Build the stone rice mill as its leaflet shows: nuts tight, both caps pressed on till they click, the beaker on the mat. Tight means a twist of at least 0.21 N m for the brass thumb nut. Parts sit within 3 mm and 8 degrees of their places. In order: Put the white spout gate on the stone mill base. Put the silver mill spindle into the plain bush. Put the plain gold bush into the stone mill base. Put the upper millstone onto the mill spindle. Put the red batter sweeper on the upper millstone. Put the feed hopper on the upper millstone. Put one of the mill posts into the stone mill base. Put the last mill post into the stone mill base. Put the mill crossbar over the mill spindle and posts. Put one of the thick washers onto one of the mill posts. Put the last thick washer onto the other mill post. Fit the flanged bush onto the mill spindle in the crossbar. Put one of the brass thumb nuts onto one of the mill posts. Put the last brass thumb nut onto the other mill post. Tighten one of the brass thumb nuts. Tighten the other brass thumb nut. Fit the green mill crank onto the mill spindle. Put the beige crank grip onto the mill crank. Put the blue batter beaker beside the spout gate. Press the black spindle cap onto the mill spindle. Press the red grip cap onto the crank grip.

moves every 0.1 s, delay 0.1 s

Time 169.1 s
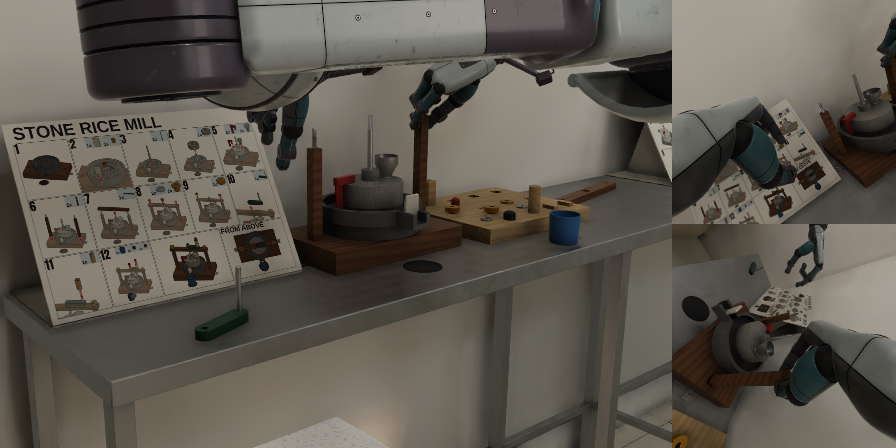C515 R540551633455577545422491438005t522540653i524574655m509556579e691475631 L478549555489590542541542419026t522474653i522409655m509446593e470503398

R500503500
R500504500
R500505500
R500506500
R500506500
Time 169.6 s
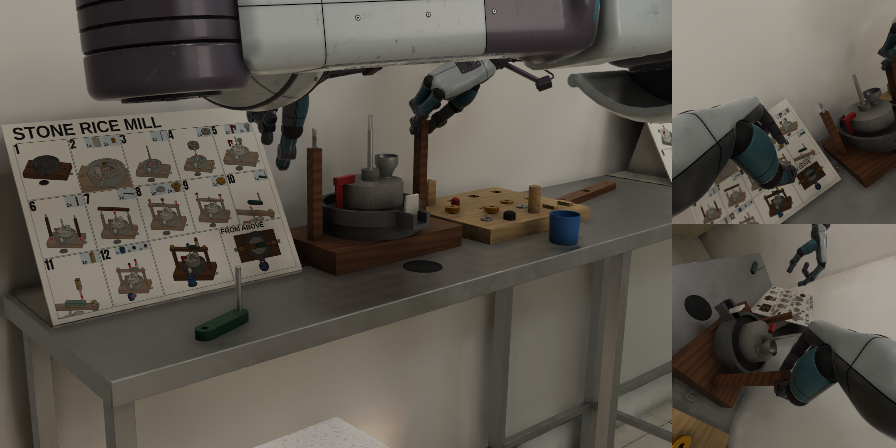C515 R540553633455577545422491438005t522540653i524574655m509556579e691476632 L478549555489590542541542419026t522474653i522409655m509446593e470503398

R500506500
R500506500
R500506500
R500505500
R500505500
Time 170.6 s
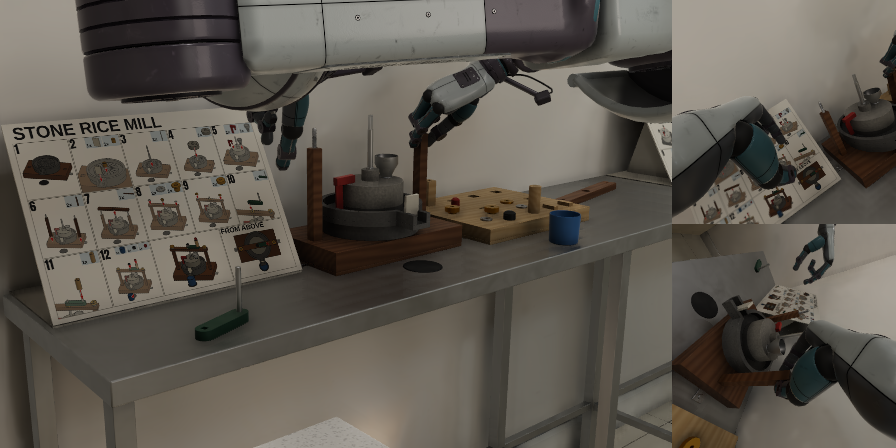C515 R540559633455577545422491438005t522540653i524574655m509556579e690480633 L478549555489590542541542419026t522474653i522409655m509446593e470503398

R500504500
hold
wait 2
R501501500t502512497i502488496
R501499500t501504499i501496499
Rt500499500i500501500
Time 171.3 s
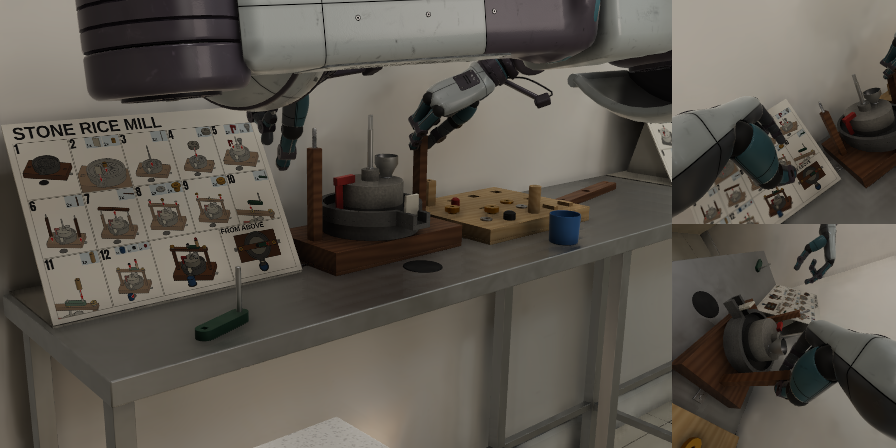C515 R540560633455577545422491438005t521540653i524574655m509556579e690481633 L478549555489590542541542419026t522474653i522409655m509446593e470503398

hold
Rt500499500i500501500
hold
Rt500497500i499503500
Rt500493500i499508500m500498503
Rt500489500i498511499m500500505
Rt500492500m500499510
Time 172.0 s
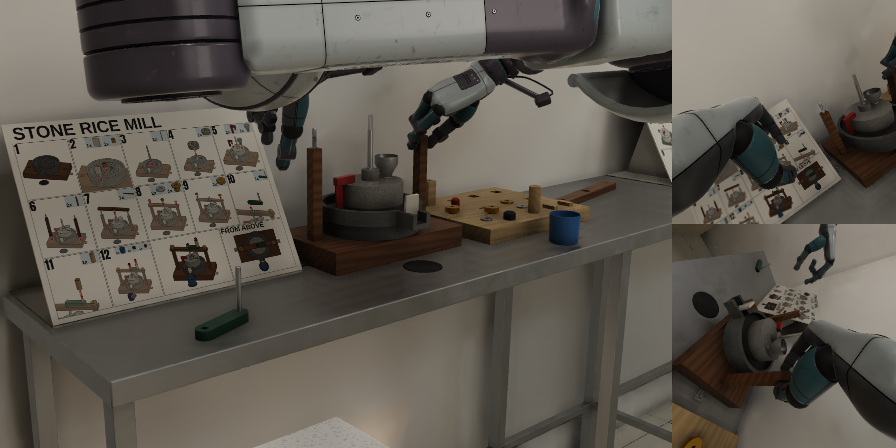C515 R540560633455577545422491438014t521534653i523581655m509555580e690481633 L478549555489590542541542419026t522474653i522409655m509446593e470503398

Rt500496500i499505500m500499509
Rt500501500i500501500m500499508
R504497495t500498500i499502500 L504496502500501500500
R510492487t500495500i499505500m500500503e512498496 L509490505500503500500
R517489486499501500500m500501502 L517481510500506500500
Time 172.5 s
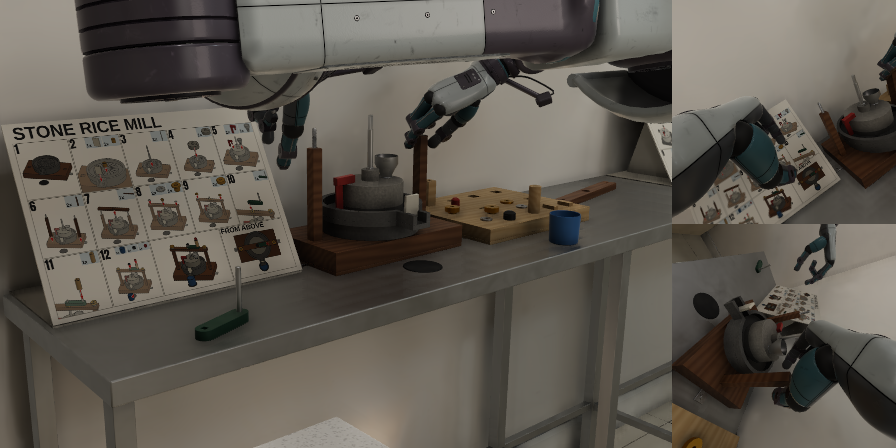C515 R541559631455577545422491438023t521528653i522589655m509554591e691481633 L478548556489590542540542419026t522474653i522409655m509446593e470503398

R521491491499503500500 L523475513500508500500
R524495506497506500500i500501500 L525470516500508500500
R529507520494509500500 L525474515500508500500
R534513533492512500500e530511489 L521478513500507500500
R537515538492514500500e532510487 L518481511500506500500
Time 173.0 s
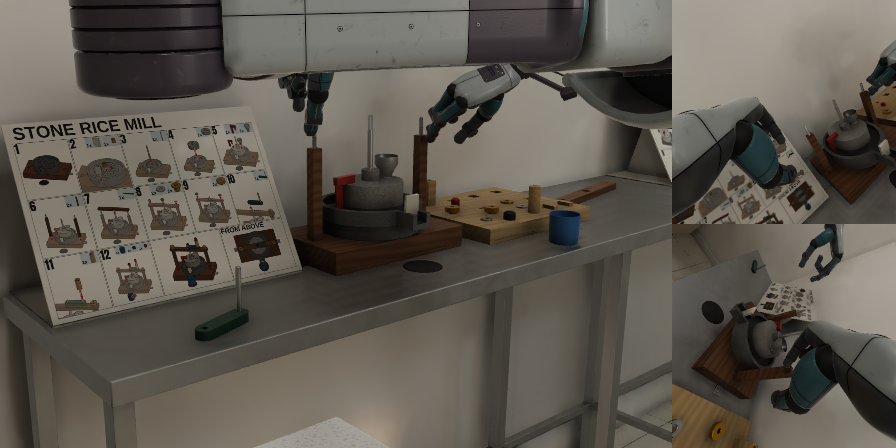C515 R553558633459580545416487446030t521523653i522593655m509555593e703483629 L490536562494590543529542414026t522474653i522409655m509446593e467503405

R539513541492515500500 L513485508500505500500
R541516540491516499500 L509492505
R540513541491516499500 L504493503500502499500
R540514541492515499500e525509488
R540514542492515500500e522507488
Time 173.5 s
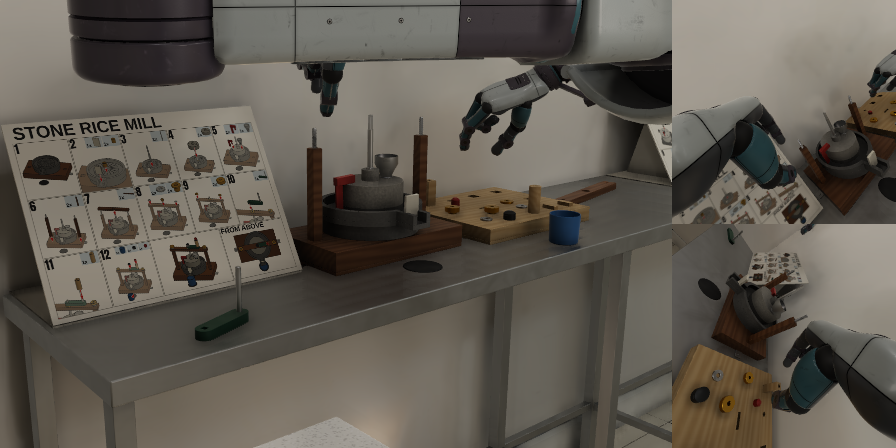C515 R573565653471587541406482472030t521523653i522593655m509555593e718489622 L495530565497590543524542412026t522474653i522409655m509446593e465500410

R540514541492515500500e521511486
R541515541491516499500e519514488
R541514542492516499500e517511489
R541514542492516499500e513507491
R540514541492515500500e510504493
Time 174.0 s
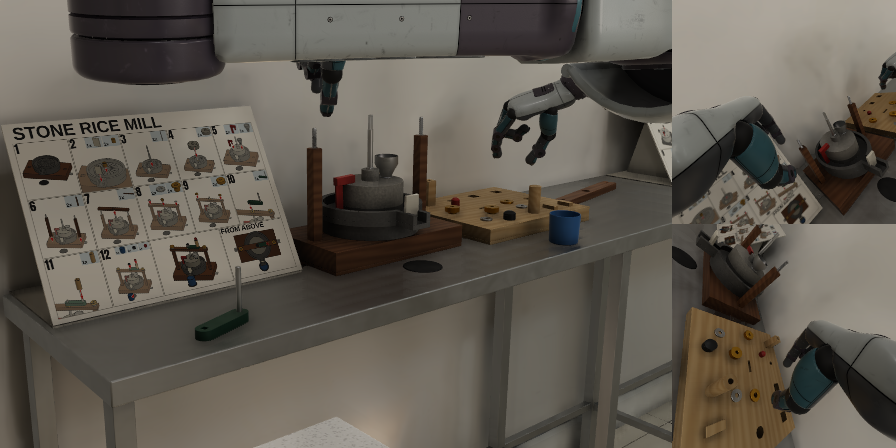C515 R593573674482592534402481501030t521523653i522593655m509555593e729494616 L495530565498590543524542412026t522474653i522409655m509446593e465500410

R540514541492515500500
R541514542492515499500
R541515542491516499500
R540514542492516499500
R540515541492515499500e498500502
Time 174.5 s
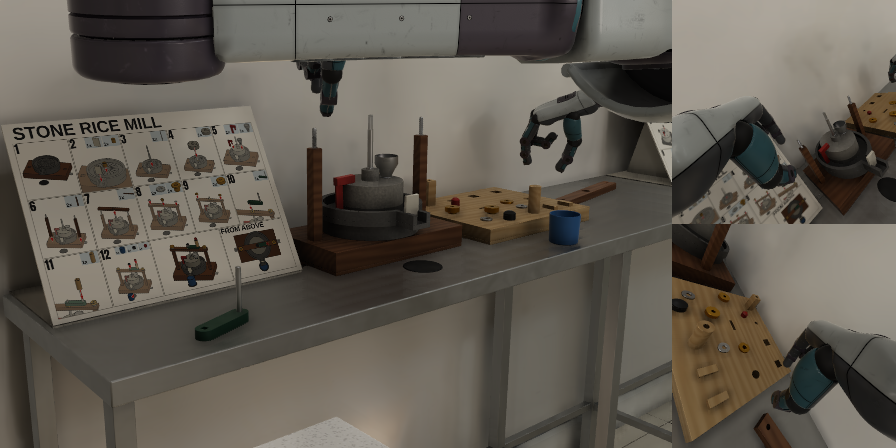C515 R613580694490597523406483530030t521523653i522593655m509555593e732496614 L495530565498590543524542412026t522474653i522409655m509446593e465500410

R540514541492515499500e495499504
R541514542492515500500e493500505
R541514542492516499500
R539514540492515499500
R536514537493514499500
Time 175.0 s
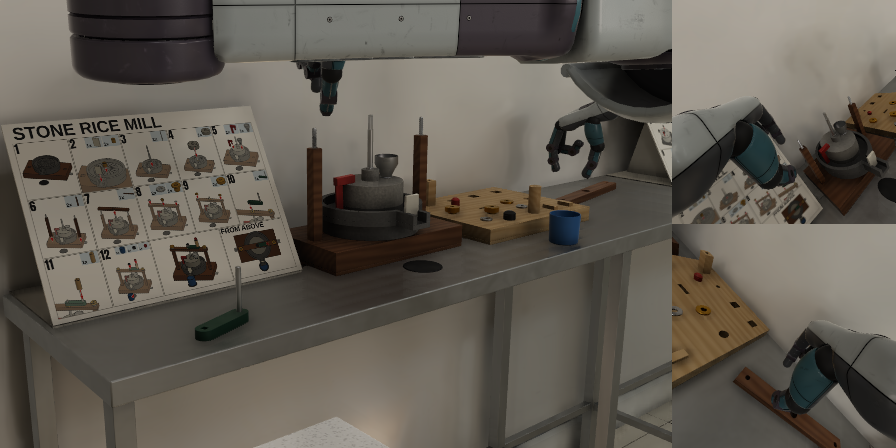C515 R634587715495599510417491555030t521523653i522593655m509555593e730497616 L495530565498590543524542413026t522474653i522409655m509446593e465500410

R529514531495511499500
R522515522497508499500
R513516513498505499500e491502505
R505517506e491501506
R501513502
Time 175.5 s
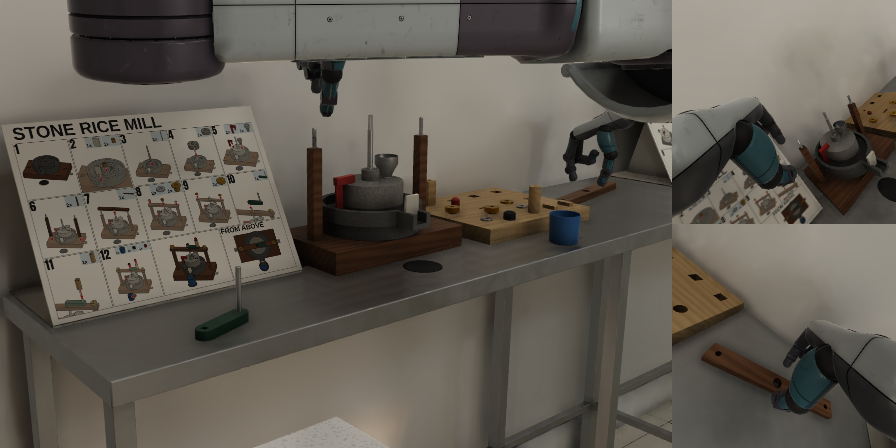C515 R645595726497600502426496567030t521523653i522593655m509555593e724500620 L495530565498590543524542412026t522474653i522409655m509446593e465500410

R500510499
R500503500
R500502500 L501500500
R500501500
hold
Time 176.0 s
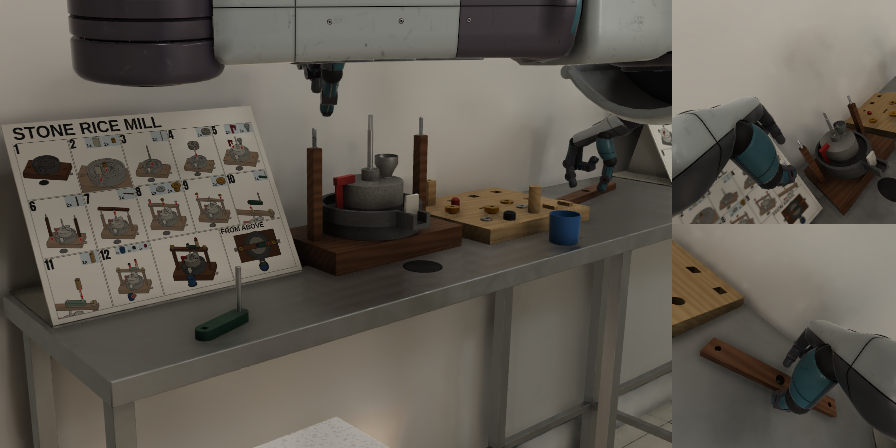C515 R645598726497600502426496567030t521523653i522593655m509555593e722500621 L495530565498590543524542412026t522474653i522409655m509446593e465500410

hold
hold
R500505501t500502500i500497500
R500511502t500505500i500495500
R500512501i500495500
R499508501t500504500i500495500
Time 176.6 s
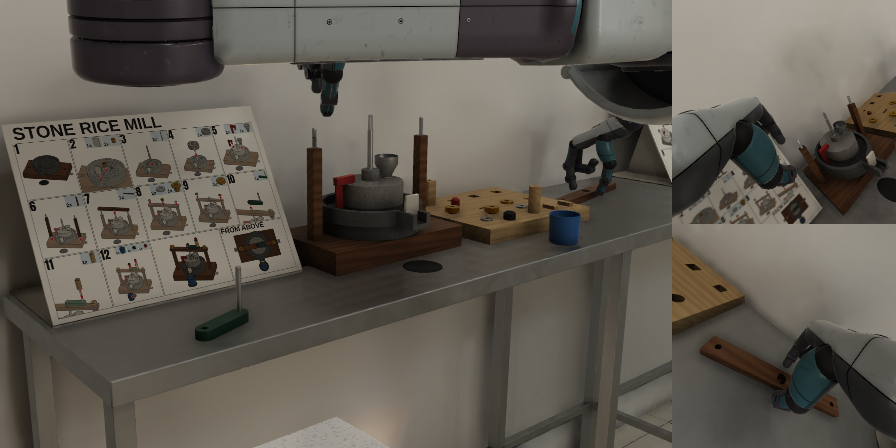C515 R645600727498600502426496567028t521525653i522591655m509555593e721501621 L495530565498590543524542412026t522474653i522409655m509446593e465500410

Rt500504500i500494500
Ri501494500
Rt501504500i501494500
Rt501504500i501494500
Rt500505500i500500499
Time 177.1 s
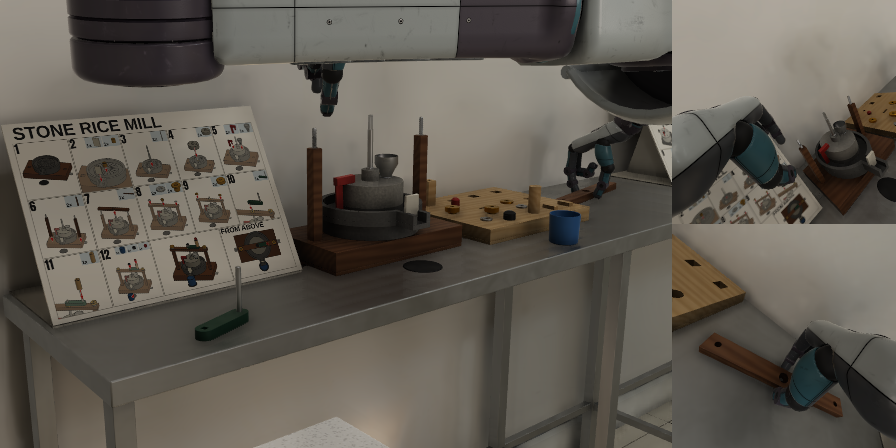C515 R645602727498600502426497567019t521529653i523583655m509555593e720502622 L495530565498590543524542412026t522474653i522409655m509446593e465500410

Rt500501500i500498500
Rt501510498i501490498m500500498
Rt502519495i503479494m500499496
Rt502526492i504474491
Rm500500496
Rt502527492i504475491m500500496
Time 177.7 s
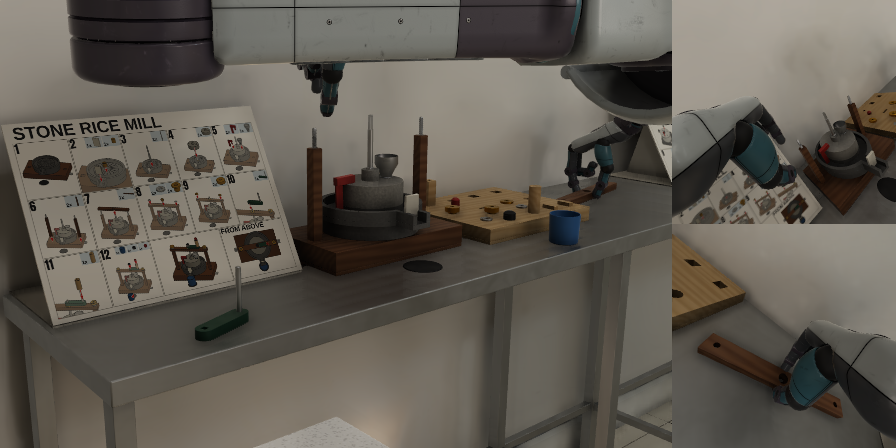C515 R645602727498600502426497567015t521531653i523579655m509554590e720502622 L495530565498590543524542412026t522474653i522409655m509446593e465500410

Rm500500496
Rt503526493m500500496
R500495500
R500484500m500500496
R496473496
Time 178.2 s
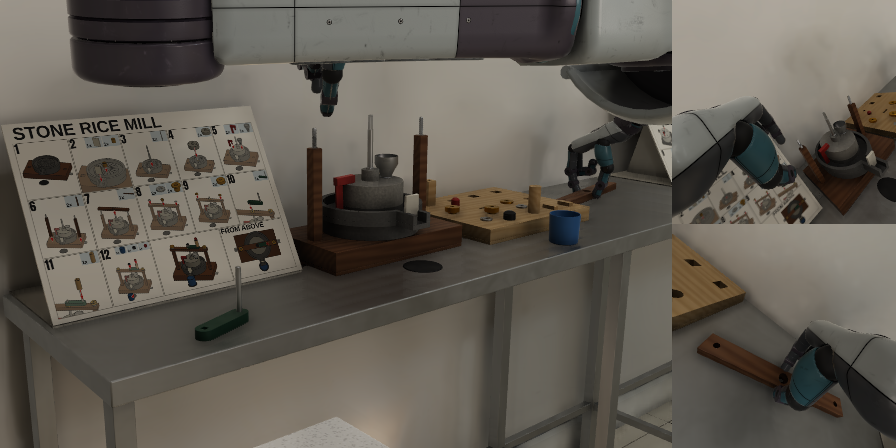C515 R645602727498600502426497567015t521531653i523579655m509554584e721502621 L495530565498590543524542412026t522474653i522409655m509446593e465500410

R488468487500501500500m500500496
R478470477
R469476468500501500500
R463480462499501500500m500501499
R461481460499502500500
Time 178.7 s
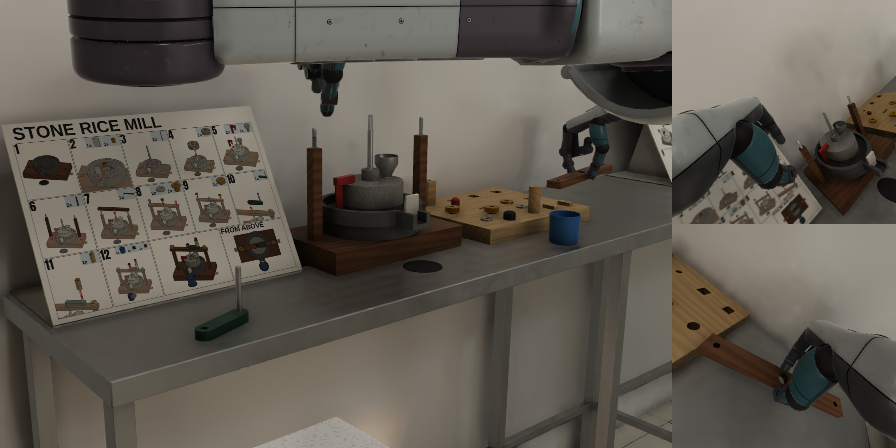C515 R638588719498600503427496568015t521532653i523579655m509554580e727497618 L495530565498590543524542412026t522474653i522409655m509446593e465500410

R461480460
R460481459500502500500
R460481458e500493500
R460481459499502501500e497492502
R460480460499502501500e494492504
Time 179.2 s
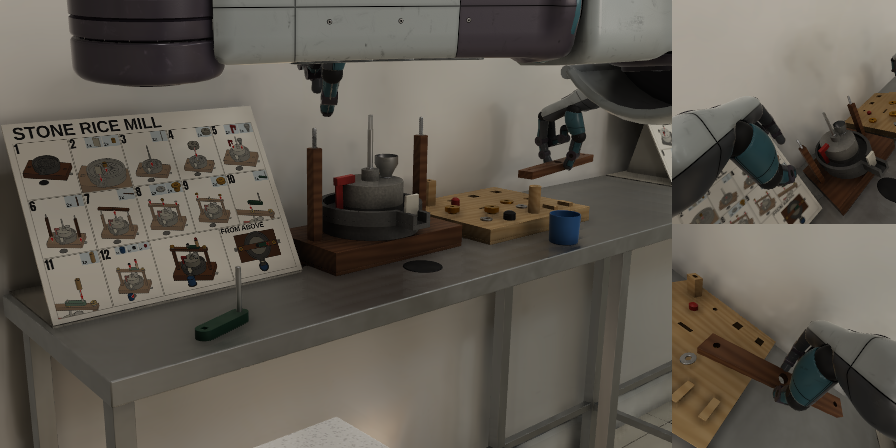C515 R618579698498600503429496571015t521532653i523579655m509555579e729495616 L495530566498590543524542412026t522474653i522409655m509446593e465500410

R461482459499502500500e492493505
R460480459
R461480459500501500500
R461481459500502500500
R460481459499502500500e479488511
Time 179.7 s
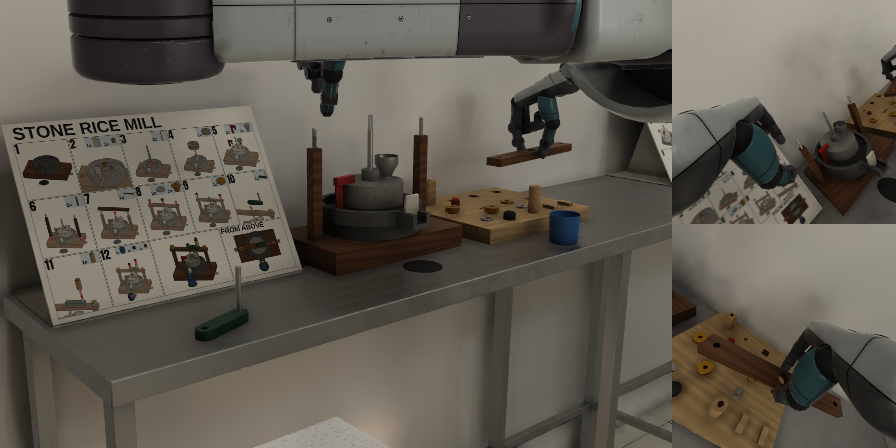C515 R599569678497600503431496573015t521532653i523579655m509555579e725491618 L495530566498590543524542412026t522474653i522409655m509446593e465500410

R460481459499502500500e474486514
R460481459e472486514
R460480458500501500500e470486514
R461481459500502500500e467484514
R460479459e464482514
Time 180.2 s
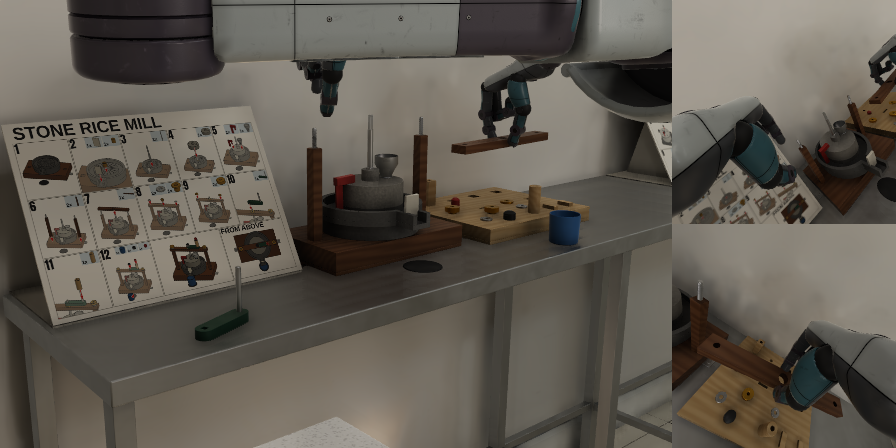C515 R579560657497600503434496575015t521532653i523579655m509555579e713485625 L495530566498590543524542412026t522474653i522409655m509446593e465500410

R460480459499502500500e460483514
R460479459e458483513
R461483458499501499500e454483512
R461481459500501500500e451480509
R460480459500502500500e448478507
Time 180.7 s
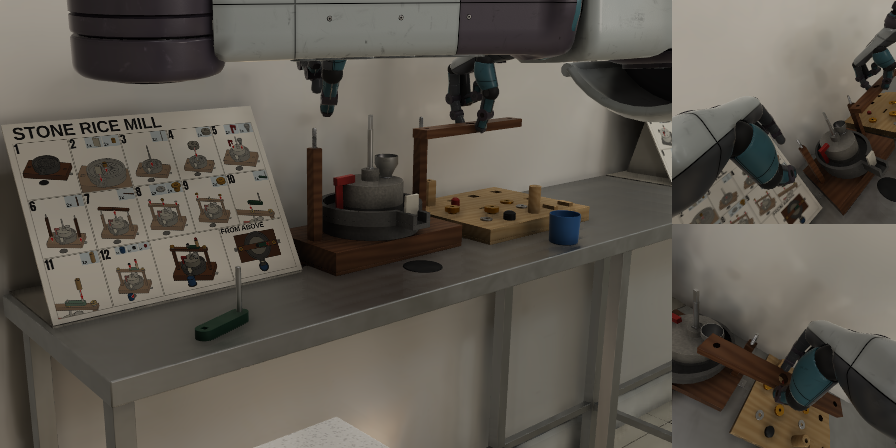C515 R560550636498600502436497577015t521532653i523579655m509555579e693477631 L495530566498590543524542412026t522474653i522409655m509446593e465500410

R459479460500502500500e446479505
R456480463e443480503
R452480472500501500500e441481500
R448482481500502500500e441483498
R448484489500502500500e444488496
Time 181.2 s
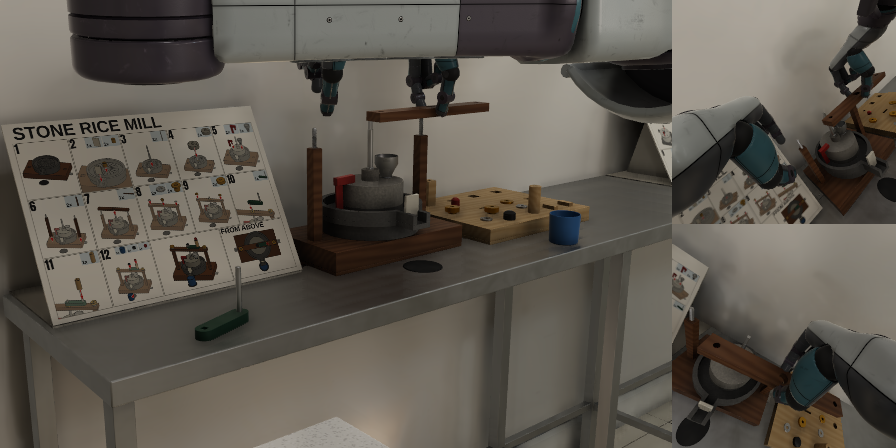C515 R539540618498600503439496579015t521532653i523579655m509555579e666466634 L495530566498590543524542412026t522474653i522409655m509446593e465500410

R452486495500502500500e450490494
R461489498e461493494
R470491500e472495495
R481497500
R491506500
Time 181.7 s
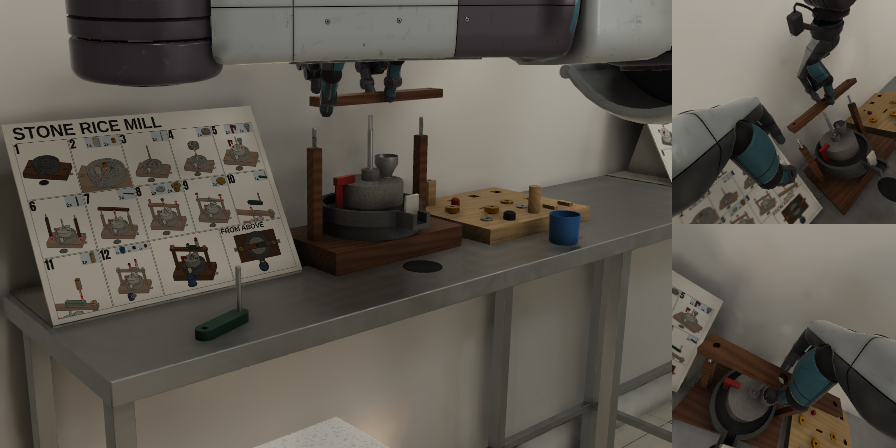C515 R517534615499600503441497580015t521532653i523579655m509555579e643461631 L495530566498590543524542412026t522474653i522409655m509446593e465500410

R497510500
R499508501
R500504501
R500502500
R500502500500501500500
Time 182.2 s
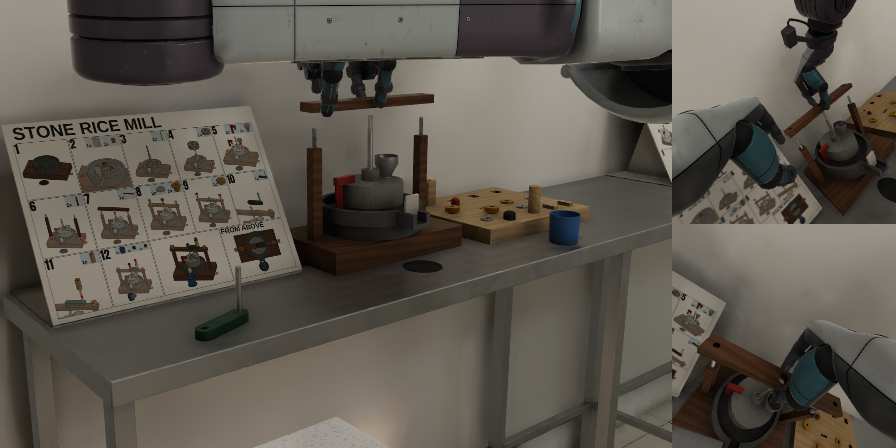C515 R514537615498600503441497580015t521532653i523579655m509555579e640463631 L495530566498590543524542412026t522474653i522409655m509446593e465500410

hold
R500501500
hold
hold
R501501500
R500503500500501500500
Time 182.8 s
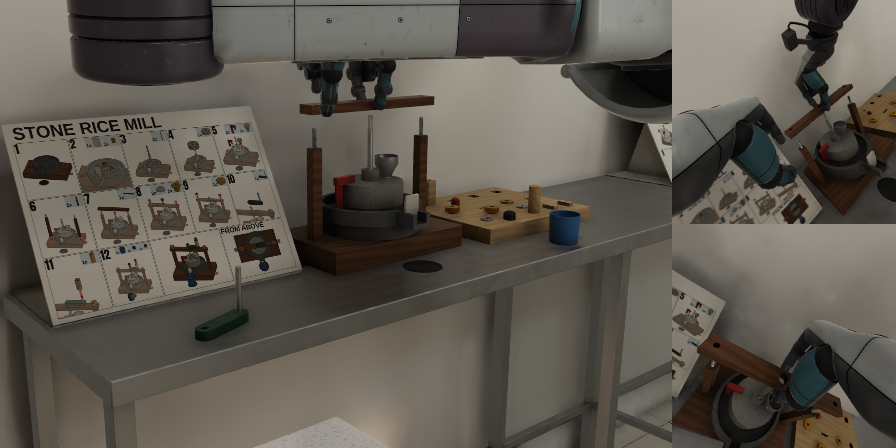C515 R514538615498600503441497581015t521532653i523579655m509555579e640464631 L495530566498590543524542412026t522474653i522409655m509446593e465500410

R500505500
R500505500500501499500
R500505500
R500505500
R500506500
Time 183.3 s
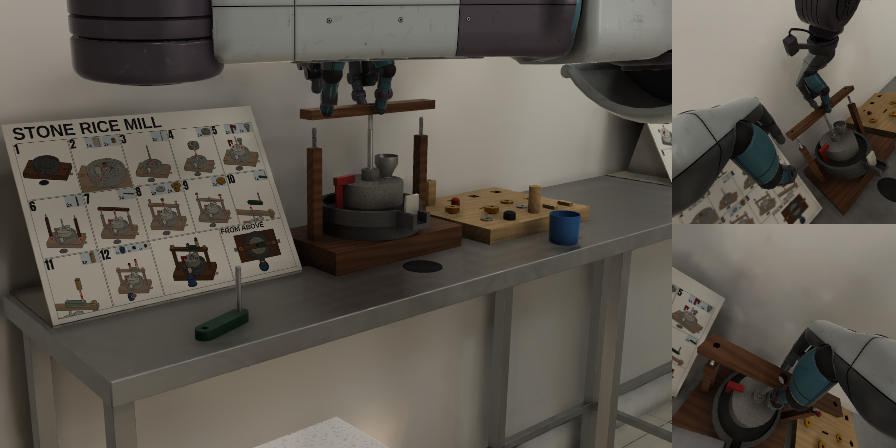C515 R515540615499600503442497582015t521532653i523579655m509555579e639465631 L495530566498590543524542412026t522474653i522409655m509446593e465500410

R500506500e499500500
R500506500
R500504500
R500505499
R500503500
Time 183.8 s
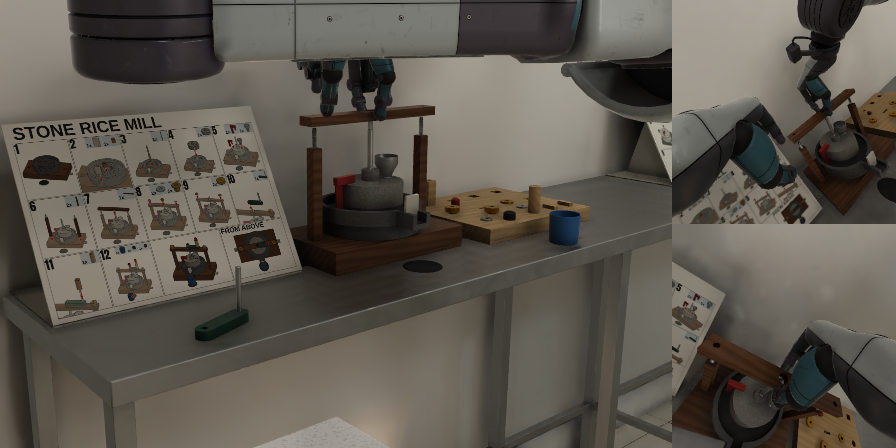C515 R515543615499600503442497582015t521532653i523579655m509555579e638465632 L495530566498590543524542412026t522474653i522409655m509446593e465500410

R500504500
R500503500
R500504500
R500504500
R500506500
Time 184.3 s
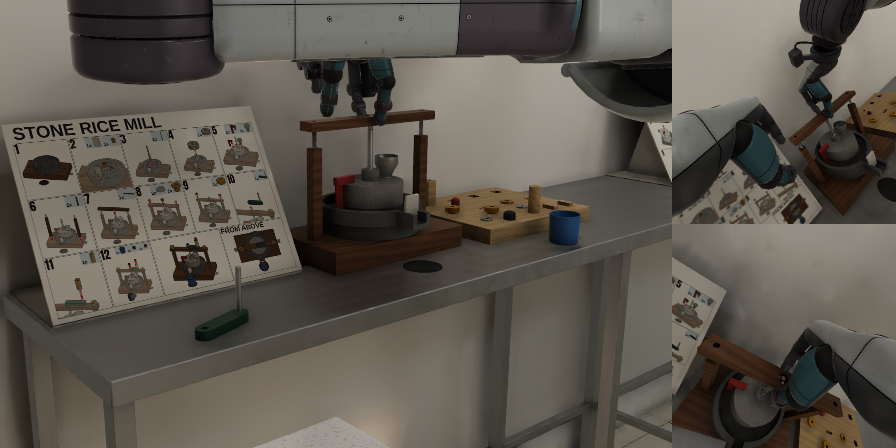C515 R515545615499600503442497582015t521532653i523579655m509555579e638467632 L495530566498590543524542412026t522474653i522409655m509446593e465500410

R500506500
R500506500
R500506500
R500506500
R500506500
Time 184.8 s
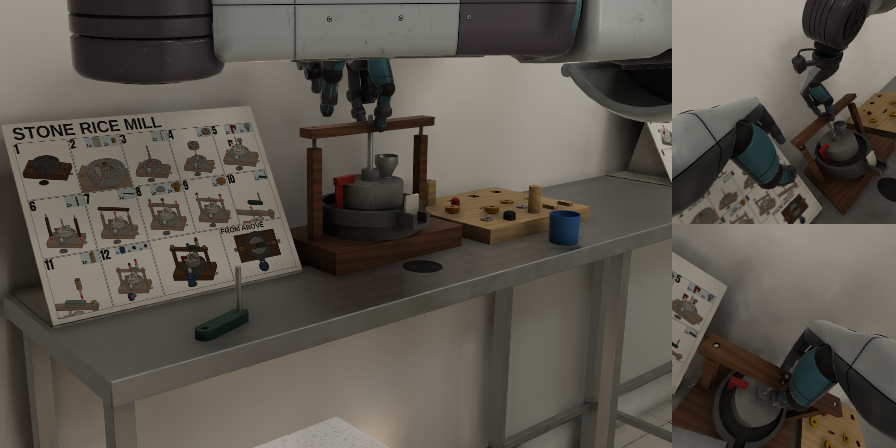C515 R515548615499600503442497582015t521532653i523579655m509555579e637468632 L495530566498590543524542412026t522474653i522409655m509446593e465500410

R500506500
R500506500e500499500
R500506500
R500505500
R500505500
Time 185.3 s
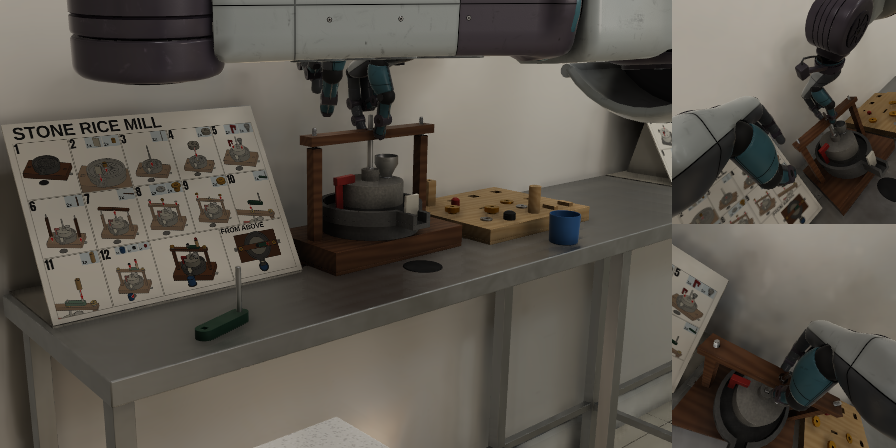C515 R515551615499600503442497582015t521532653i523579655m509555579e637469632 L495530566498590543524542412026t522474653i522409655m509446593e465500410

R500504500
R500503500
hold
R500500500
hold
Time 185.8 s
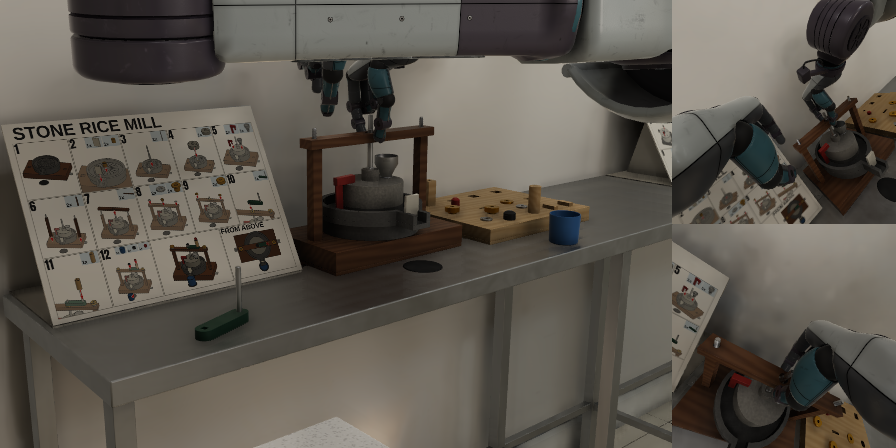C515 R514552615499600503442497582015t521532653i523579655m509555579e636470632 L495530565498590543524542412026t522474653i522409655m509446593e465500410

hold
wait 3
Rt503519495i503482495
R500499500t501506499i501495499
Rt500499500i500501500
hold
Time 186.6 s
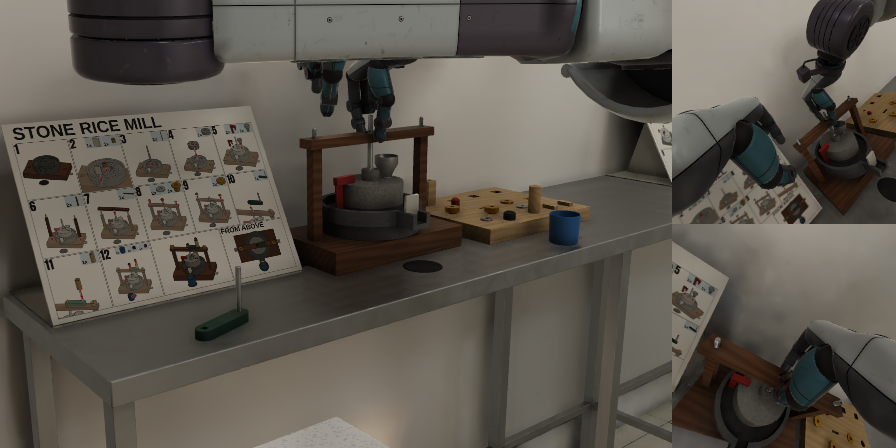C515 R515552615499600503442497582016t521531653i523580655m509555579e637470632 L495530566498590543524542412026t522474653i522409655m509446593e465500410

Rt500499500
Rt500499500i500500499
Rt500497500i499503500
Rt500494500i498509500m500499505
Rt500491500i498512500m500500507
Rt501501500i500503500m500500507
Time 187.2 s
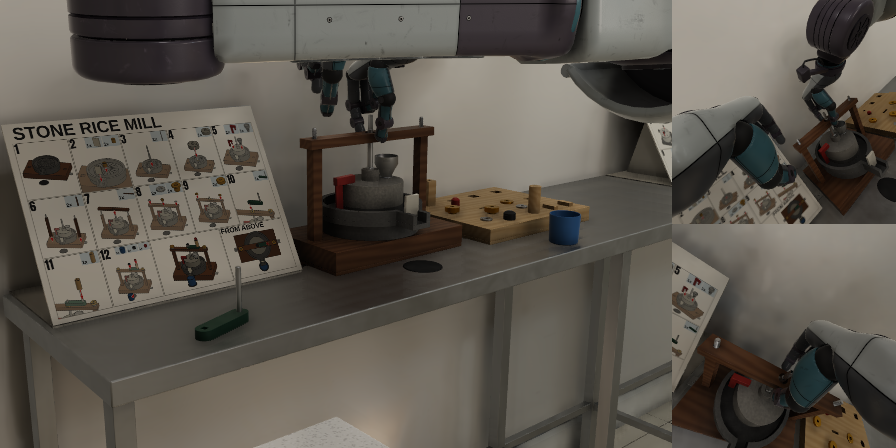C515 R515552615499600503442497582025t521525653i522587655m509555581e637470632 L495530566498590543524542412026t522474653i522409655m509446593e465500410

R500492500t501501500i500501500m499500508
R500483500t501499500i500502500m499500507
R500478500t500495500i499505500
R501482500t500496500
R501489500m500500501
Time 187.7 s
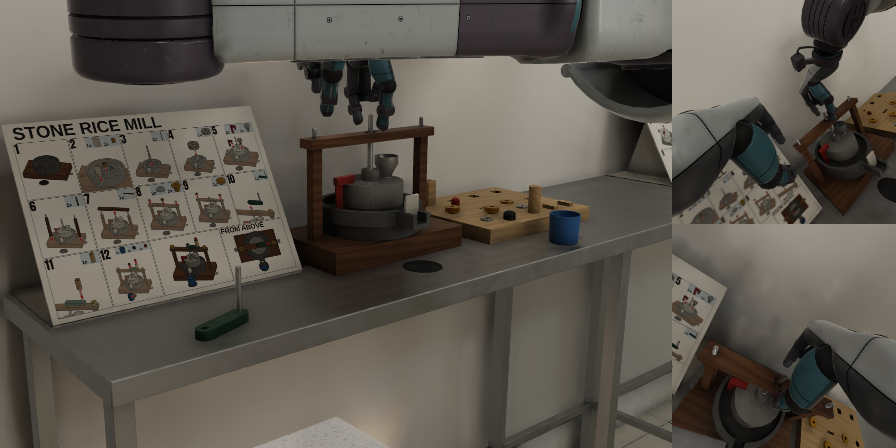C515 R515546615499600503442497582032t521522653i522594655m508555592e638468632 L495530566498590543524542412026t522474653i522409655m509446593e465500410

Ri500501500
hold
R499500500m500500501
hold
R500499500
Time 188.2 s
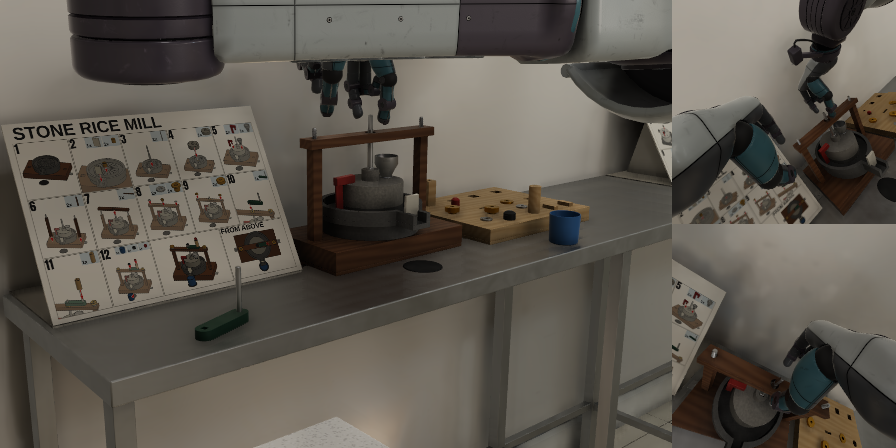C515 R515544615499600503442497582033t521521653i522595655m508555593e638467632 L495530566498590543524542412026t522474653i522409655m509446593e465500410

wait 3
Ri500501500
Rt500494501i499508501
Rt500482502i499520501
Rt500475501i500525500
Rt500472498i501522498
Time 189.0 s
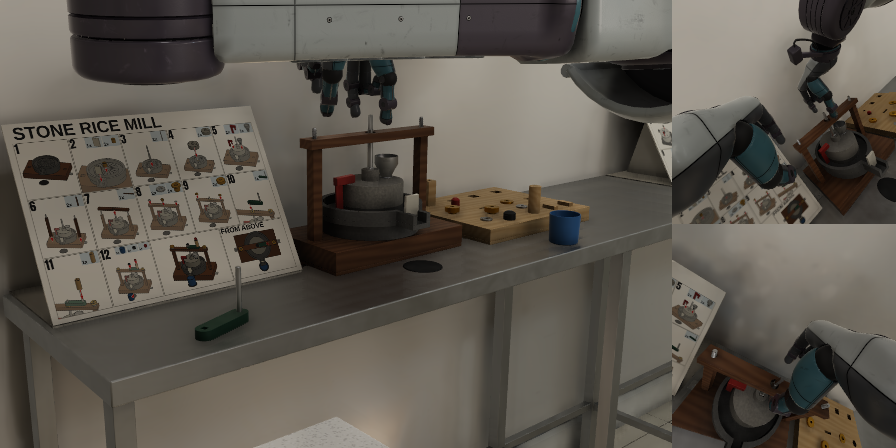C515 R515544615499600503442497582052t521510655i521609656m508555593e638467632 L495530566498590543524542412026t522474653i522409655m509446593e465500410

Ri501516497
Rt500490497
hold
hold
hold
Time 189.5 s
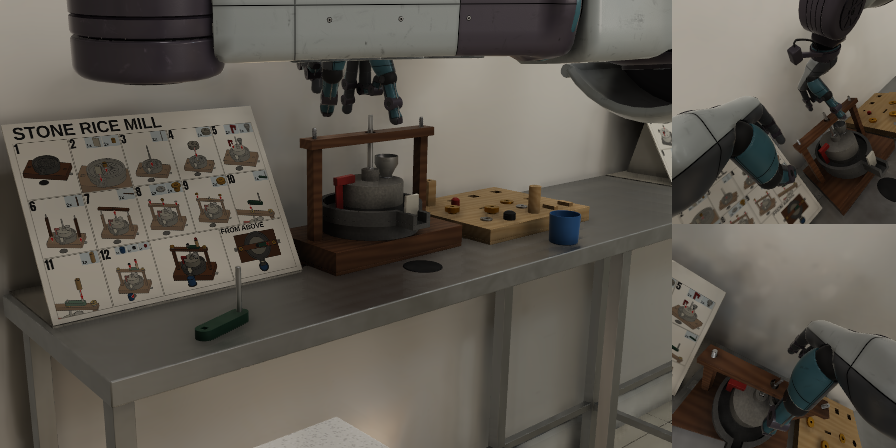C515 R515544615499600503442497582085t521486652i522629653m508555593e638467632 L495530566498590543524542412026t522474653i522409655m509446593e465500410

R511501505500499500500t500508502i500498501e511498501
R522503510500498500500t500512502i500495502e525501504
R536506516500497501500t500514502i500491502e544504507
R545509519500496501500t500513500i500490501e553509507
R551509522500496500500t500510499i500489500e559510505
R552509523500496500500t500509500i500490500e561512502
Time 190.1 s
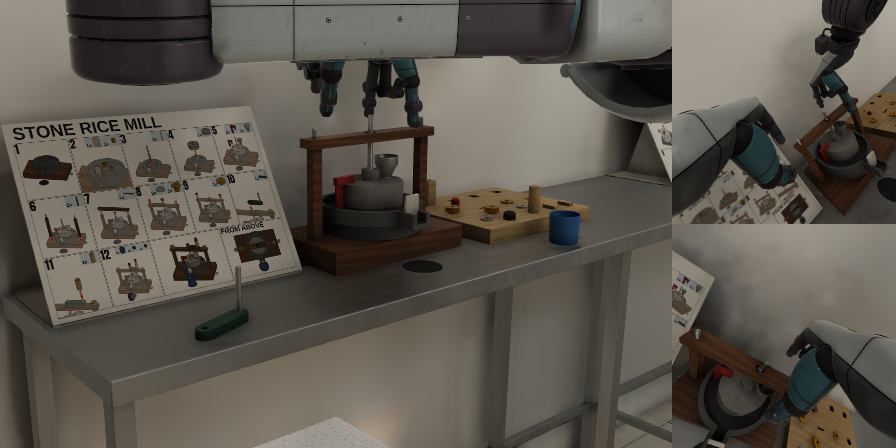C515 R527546620498600503439496579066t521501654i522620655m508555593e653468634 L495530566498590543524542413026t522474653i522409655m509446593e465500410

R551509523500495500500t500508499i500490500e565512499
R552510522500495500500t500509495i499490498e563512495
R552509523500495500500t502511487i500489492e564515492
R552509523500496500500t502511482i501489487e564517489
R549514522499496500500i503490484e558519487
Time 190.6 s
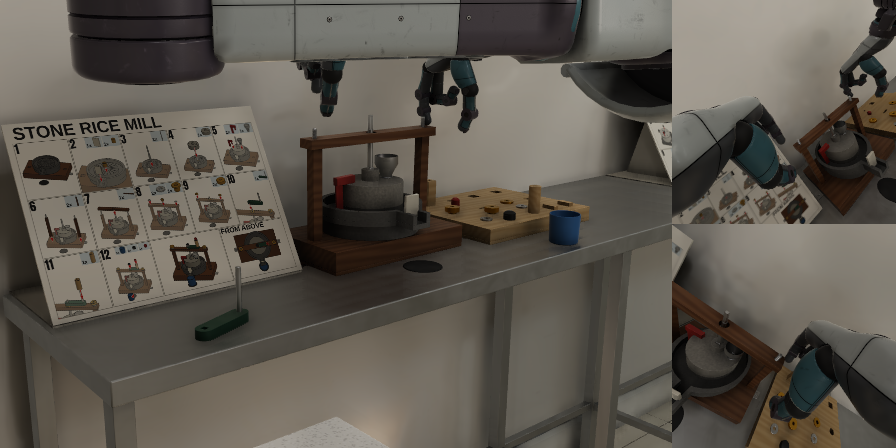C515 R552550632497600504433495574042t522517648i521603652m508555593e684474633 L495530566498590543524542413026t522474653i522409655m509446593e465500410

R544519520500495500500t501506492i503491488e550519486
R534530515500495500500t500507497i502491493e537520489
R523540510500495500500i501497498e523520493
R511550505500495500500t500501499i500497499e508518500
R503556502500495500500i500498500
